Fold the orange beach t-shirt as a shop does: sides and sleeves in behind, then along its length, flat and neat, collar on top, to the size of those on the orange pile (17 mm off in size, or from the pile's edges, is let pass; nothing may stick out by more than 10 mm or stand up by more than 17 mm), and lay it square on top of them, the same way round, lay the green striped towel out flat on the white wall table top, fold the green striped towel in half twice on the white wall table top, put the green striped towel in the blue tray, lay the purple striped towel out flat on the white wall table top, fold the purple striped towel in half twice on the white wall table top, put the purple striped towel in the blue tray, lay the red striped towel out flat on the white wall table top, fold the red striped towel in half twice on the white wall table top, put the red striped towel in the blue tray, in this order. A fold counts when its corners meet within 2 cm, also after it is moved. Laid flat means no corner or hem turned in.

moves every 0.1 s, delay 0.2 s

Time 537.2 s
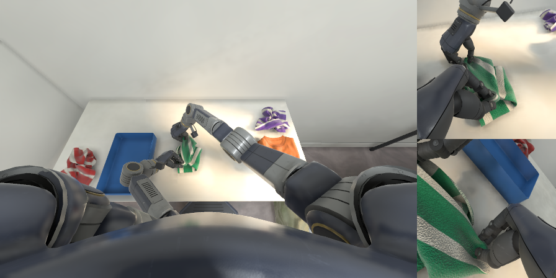C562 R461681348505600502404505474010t516524625i521548625m504550626r487547621l472549609e526601300 L467666306557582490494492401000t517462625i521449626m509447627r487453622l473451610e488617232 E500562

R503478497499504501500i497480489m502487494 L499490500501499502500
R505470497500505501500t502537483 L499486501502499503500
R508467498500509502500t502538482m499486493 L499483502503499504500
R511468499499513502500 L498482503503498504500e505497499
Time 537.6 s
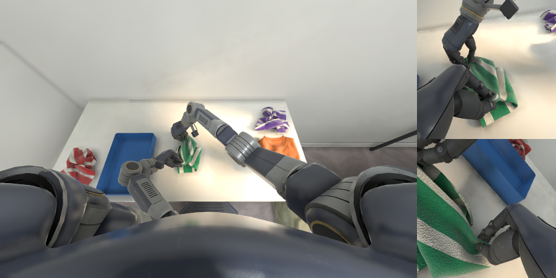C562 R462676347504600501403504477002t518532624i522548625m506551626r487547621l472549609e531606297 L466663306556583490495492400000t517462625i521449626m509447627r487453622l473451610e489616231 E500562

R515469501499516502500i497478489 L498481505503498504500e505497500
R518471502500518502500e522514488 L498480506504498504500
R519473502500518502500t503538482 L498481507504498504500
R519475501500517502500 L498481507503498504500
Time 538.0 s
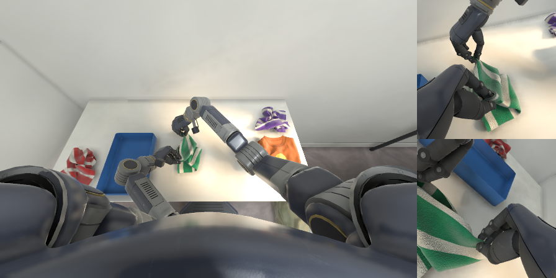C562 R466662347502600500400502495001t517533624i521549625m503549626r487547621l472549609e540613293 L465655308551586496498496400000t517462625i521449626m509447627r487453622l473451610e490615230 E500562

R521476502500517502500t503539481 L498481508503499505500
R522478503500517501500m502486492 L498482509503499505500
R523479504501517501500 L498482510502500505500
R524480504501516502500 L498482511502501505500
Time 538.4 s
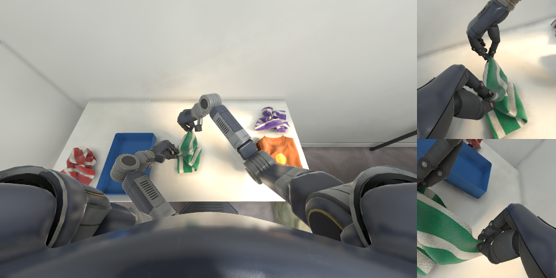C562 R475651348498600500402498522001t517533624i521548625m503550627r487547621l472549609e547619286 L464647312545589501500501400000t517462625i521449626m509447627r487453622l473451610e489615229 E500562

R525481504501516502500 L498482512503501505500
R525480505501517502500 L498482513503501505500e484511508
R524479504501516502500 L498481513503501505500
R523479504502516503500 L499480514503501505500
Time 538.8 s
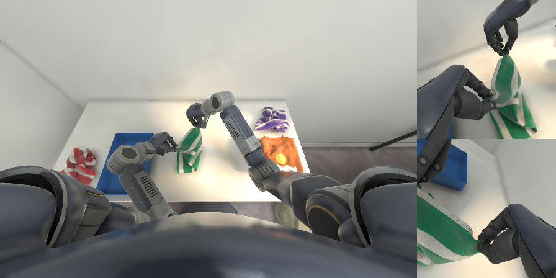C562 R486643351496600502411495546001t516533624i521548625m504550627r487547621l472549609e551622281 L463640317538593504499505400000t517462625i521449626m509447627r487453622l473451610e484619230 E500562

R522477504503516503500 L501479515504501505500
R521475504503516503500 L501478516505500505500
R520474504503516503500 L502477517506500505500
R520474504504515503500 L504476519506501505500
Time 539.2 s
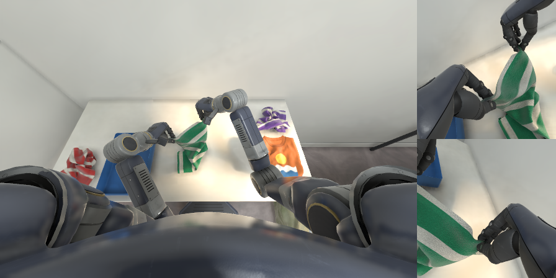C562 R496633353492599507426490566000t516533624i521548625m504549627r487547621l472549609e553624276 L462631324530595508497509400000t517462625i521449626m509447627r487453622l473451610e473624235 E500562

R520473504505515503500 L505475520506501505500
R519472503505515503500 L505475520507501505500
R516473503505514503500 L505476520507501504500
R514476503505512503500 L506478518507501503500
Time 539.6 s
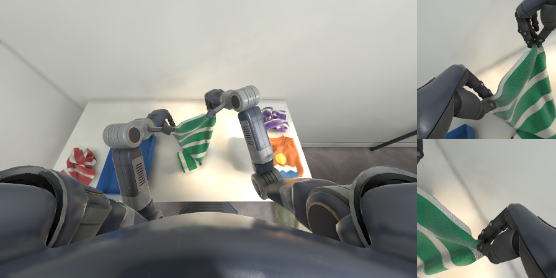C562 R505622356490598515444482581000t515533624i521548625m504549627r487547621l472549609e553625275 L463621333522596516495517402000t517462625i521449626m509447627r487453622l473451610e448629243 E500562

R512481502504509502500 L506481514506500502500e468489528
R509486500503507501500 L504486510504500502500e479491521
R504493499 L502493504
R501498499 L501498500
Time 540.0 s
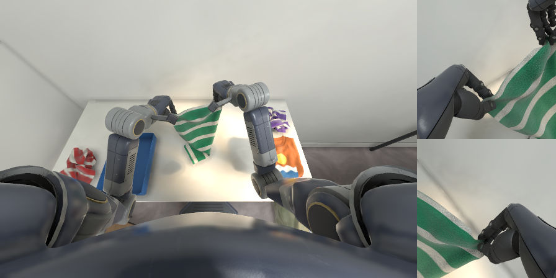C562 R511611357489597524461474588000t515534624i521548625m504549627r487547621l472549609e553624275 L466611341517595525493526404000t517462625i521449626m509447627r487453622l473451610e426625257 E500562

hold
hold
hold
hold
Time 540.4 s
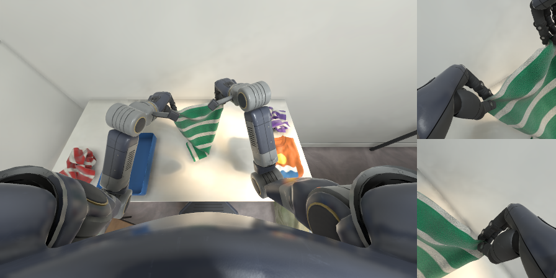C562 R512610358490596525464473589000t515534624i521548625m504549627r487547621l472549609e553624276 L466610343516595526492527404000t518461625i521449626m509447627r487453622l473451610e423624260 E500562

hold
hold
hold
hold
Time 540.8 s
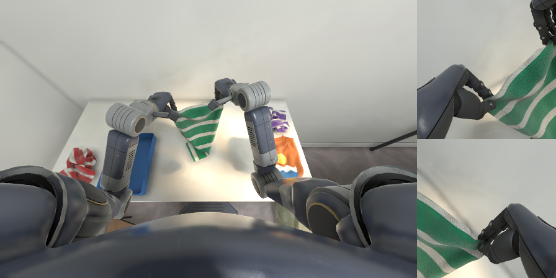C562 R512610358490596525464473589000t515534624i521548625m504549627r487547621l472549609e553624276 L466610343516595526492527404000t518461625i521449626m509447627r487453622l473451610e423624260 E500562

hold
hold
hold
hold
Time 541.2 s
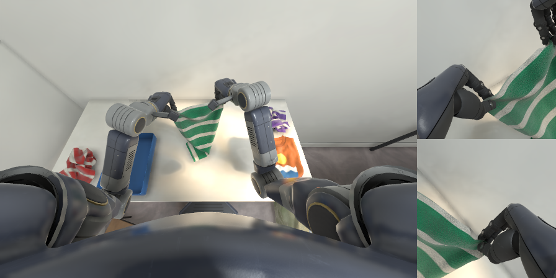C562 R512610358490596525464473589000t515534624i521548625m504549627r487547621l472549609e553624276 L466610343516595526492527404000t518461625i521449626m509447627r487453622l473451610e423624260 E500562

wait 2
R501495499501502500500 L500496503501500501500
R502491500503503501500 L500492508502501502500
R503487502504505501500 L501488513504501503500
R504484504504506501500 L501484517505501503500
R505481506505507502500 L501481520506501503500
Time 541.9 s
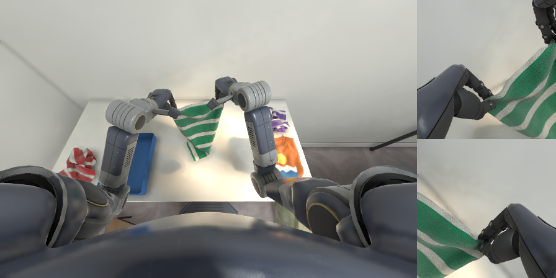C562 R513607358490595528467470590000t515534624i521548625m504549627r487547621l472549609e553624276 L466608345515595528491529405000t518461625i521449626m509447627r487453622l473451610e421623263 E500562

R506480507506507502500 L502479522507502504500
R506479509506506502500 L502479523507502504500
R506478510506506502500 L501479523507501503500
R506479511507505501500 L501479523508501502500e493485519
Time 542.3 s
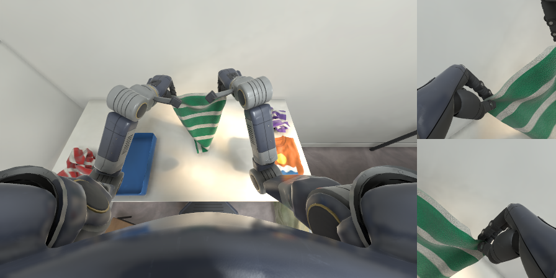C562 R515599362491593536477462590000t515534624i521548625m504549627r487547621l472549609e552623279 L466599355510593536487537408000t518461625i521450626m509447627r487453622l473451610e416617273 E500562

R505479512508504501500 L502479523508501501500e494486517
R506479513507502501500 L501479523508500500500e497488516
R507479514507501501500 L501479523508500499500e499490514
R507480515508501502500 L502479523508500499500e500491513
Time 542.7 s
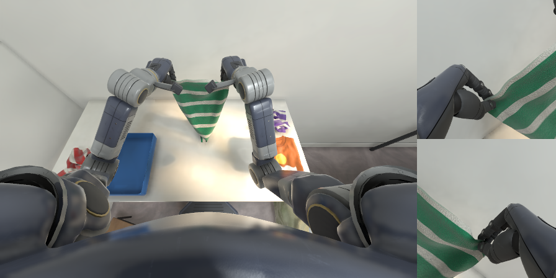C562 R517590368492588546484453587000t515534624i521549625m504549627r487547621l472549609e551621283 L466590366508589546485547413000t518461625i521450626m509447627r487453622l473451610e413610282 E500562

R506480517508500502500 L503479522508500499500e501491513
R507480519508500501500 L503480522509500499500e502492512
R507480521509500501500 L503480523509500498500e502493511
R507480523509500502500 L504480523509500498500
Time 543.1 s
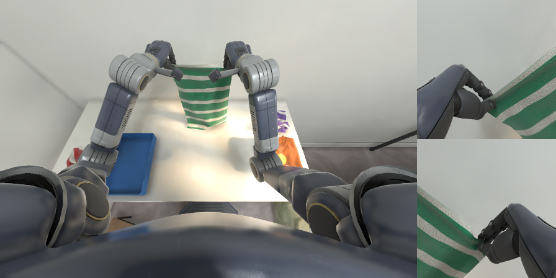C562 R519581376490582556485443581000t515535624i521549625m504549627r487547621l472549609e552618288 L467581377510583556486556419000t518461625i521450626m509447628r487453622l473451610e413606289 E500562

R507480524509500502500 L505480522509500499500
R507481523509500502500 L505482520509500499500
R507484521508500501500 L504484518508500499500
R505487517507500501500 L503487514507499499500
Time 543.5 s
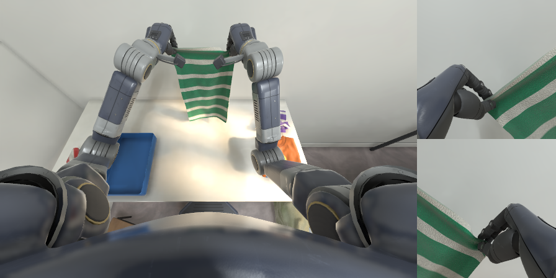C562 R522572387488574566487433573000t515535624i521549625m504549627r487547621l472549609e552615292 L469572388512574566487567427000t518461625i521450626m509447628r487453622l473451610e414602294 E500562

R504491512505500501500 L503490509505500499500
R503495506 L501495504503500499500
hold
hold
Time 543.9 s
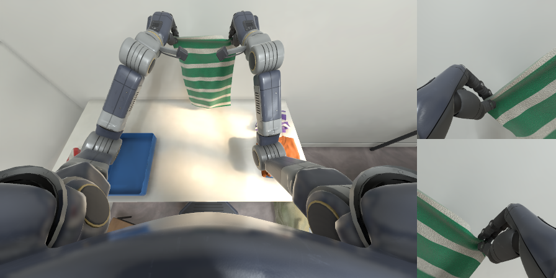C562 R523567394487569572488427567000t515535624i522549625m504549627r487547621l472549609e553612295 L471567394513569572488573432000t518461625i521450626m509447628r487453622l473451610e416601297 E500562

hold
hold
hold
hold
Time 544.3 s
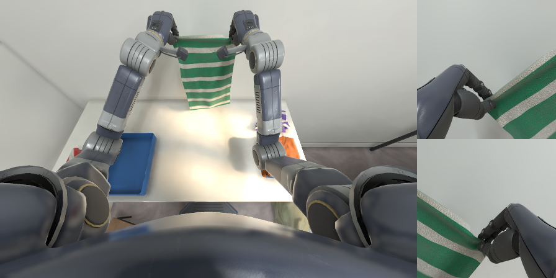C562 R523567395487568572488427567000t515535624i522549625m504549627r487547621l472549609e553612296 L471567395513568572489573433000t518461625i521450626m509447628r487453622l473451610e417601297 E500562

hold
hold
hold
hold
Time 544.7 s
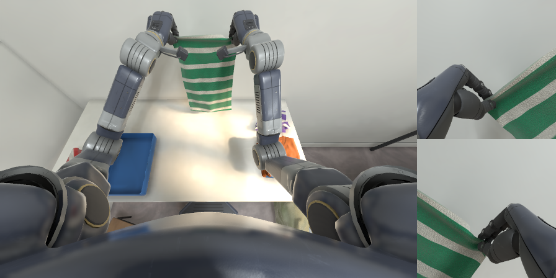C562 R523567395487568572488427567000t515535624i522549625m504549627r487547621l472549609e553612296 L470568395513568572489573433000t518461625i521450626m509447628r487453622l473451610e417601297 E500562

hold
hold
hold
hold
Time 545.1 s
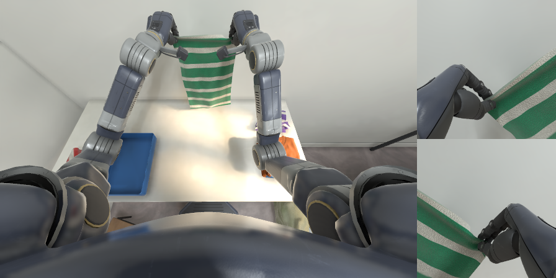C562 R523567395487568572488427567000t515535624i522549625m504549627r487547621l472549609e553612296 L470568395513568572489573433000t518461625i521450626m509447628r487453622l473451610e417601297 E500562

hold
hold
hold
hold
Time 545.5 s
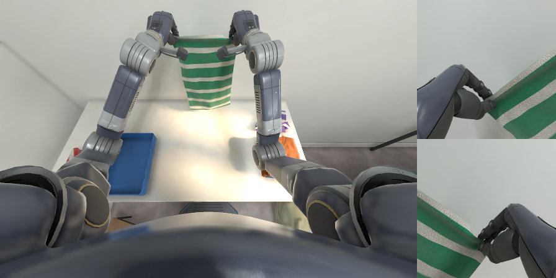C562 R523567395487568572488427567000t515535624i522549625m504549627r487547621l472549609e553612296 L470568395513568572489573433000t518461625i521450626m509447628r487453622l473451610e417601297 E500562

hold
hold
hold
hold
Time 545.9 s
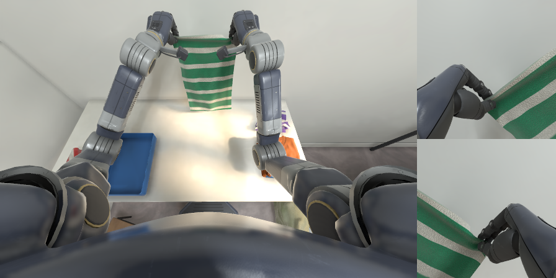C562 R523567395487568572488427567000t515535624i522549625m504549627r487547621l472549609e553612296 L470568395513568572489573433000t518461625i521450626m509447628r487453622l473451610e417601297 E500562

hold
hold
hold
hold
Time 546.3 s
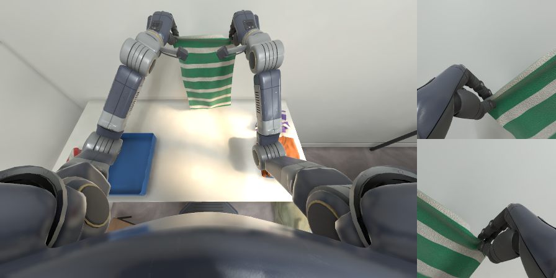C562 R523567395487568572488427567000t515535624i522549625m504549627r487547621l472549609e553612296 L470568395513568572489573433000t518461625i521450626m509447628r487453622l473451610e417601297 E500562

hold
hold
hold
hold
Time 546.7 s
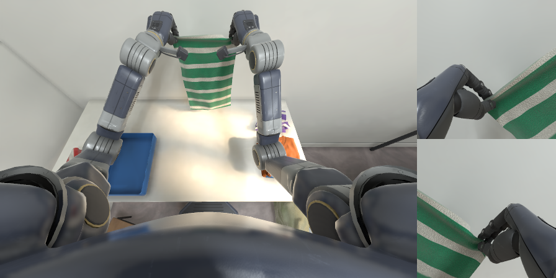C562 R523567395487568572488427567000t515535624i522549625m504549627r487547621l472549609e553612296 L470568395513568572489573433000t518461625i521450626m509447628r487453622l473451610e417601297 E500562

hold
hold
hold
hold
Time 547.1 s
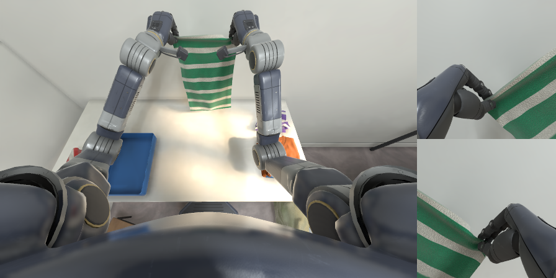C562 R523567395487568572488427567000t515535624i522549625m504549627r487547621l472549609e553612296 L470568395513568572489573433000t518461625i521450626m509447628r487453622l473451610e417601297 E500562

hold
hold
hold
hold
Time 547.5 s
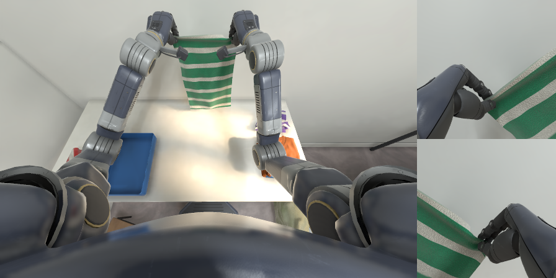C562 R523567395487568572488427567000t515535624i522549625m504549627r487547621l472549609e553612296 L470568395513568572489573433000t518461625i521450626m509447628r487453622l473451610e417601297 E500562

Le507504500
Le517511500
Le523514499
Le524513499
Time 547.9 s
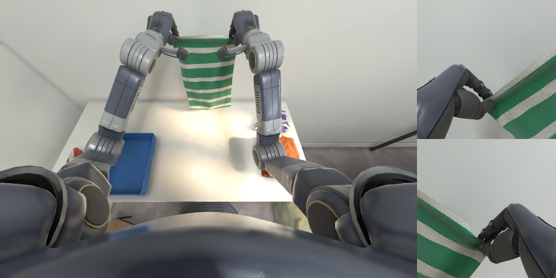C562 R523567395487568572488427567000t515535624i522549625m504549627r487547621l472549609e553612296 L471568394513568572488573433000t518461625i521450626m509447628r487453622l473451610e418602297 E500562

Le524512498
L500499498e524510499
R500501496 L500500496e517507498
R500504492499500500500 L500502492499500501500e507505497
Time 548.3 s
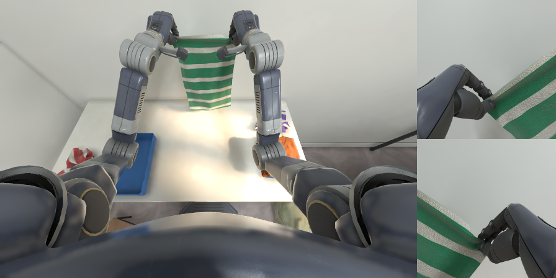C562 R523567395487568572488427567000t515535624i522549625m504549627r487547621l472549609e553612296 L470568394513568572488573433000t518461625i521450626m509447628r487453622l473451610e428608296 E500562

R500508487498500499500 L500504487497500501500
R500511482497500499500 L500507483496500501500
R500514479496500499500 L500509480496500501500
R500516478495500499500 L500510477496500501500
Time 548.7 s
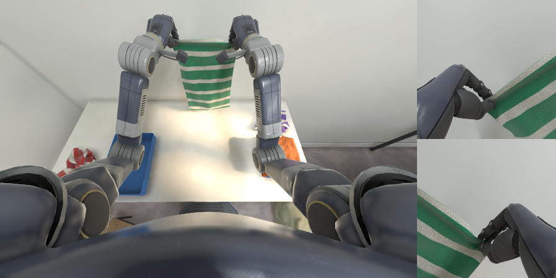C562 R523570391488570570487429569000t515535624i522549625m504549627r487547621l472549609e553614293 L471569391512571570488571431000t518461625i521450626m509447628r487453622l473451610e432611294 E500562

R501518478495500499500 L501511477496500501500
R501518477495500499500 L500512477496500501500
R501518477495500499500 L500513477495500500500
R500518477496500500500 L500514477495500500500
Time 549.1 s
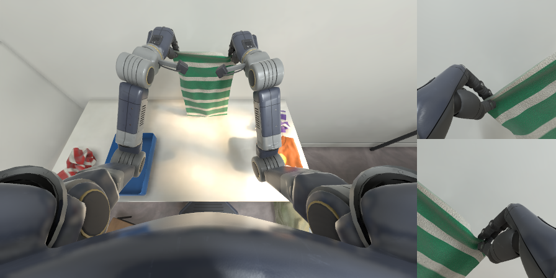C562 R523578382489575565487434574000t515535624i522549625m504549627r487547621l472549609e553618287 L471575381511575566487566426000t518461625i521450626m509447627r487453622l473451610e433614290 E500562

R500519478496500500500 L500515478496500501500
R500519478496500499500 L500515478496500501500
R500518478496500499500 L500515477496500501500
R501518477496500499500 L500515477496500501500
